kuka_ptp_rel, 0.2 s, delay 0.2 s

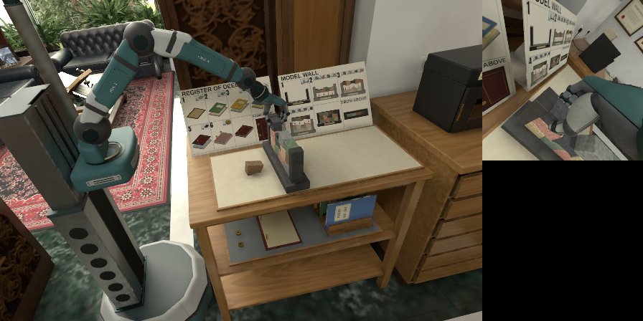R joints -2 38 89 16 -1, 716 40 170, 0 -1 -100, 100 5 0, 33, tips 14 19 125, 24 68 126, 6 67 126. Torso joints 650. Base. Camera 411 -934 733, 12 80 -59, 97 -22 -11

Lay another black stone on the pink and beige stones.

PTP_REL {A1 0.28, A2 -1.95, A3 -0.17, A4 2.14, A5 -0.23}
GRIP(83.5)
SET_thumb({thumb_x 1.0, thumb_y -22.2, thumb_z -0.1})
SET_index({index_x -0.1, index_y 24.5, index_z 0.1})
SET_middle({middle_x 0.0, middle_y 24.6, middle_z -0.1})
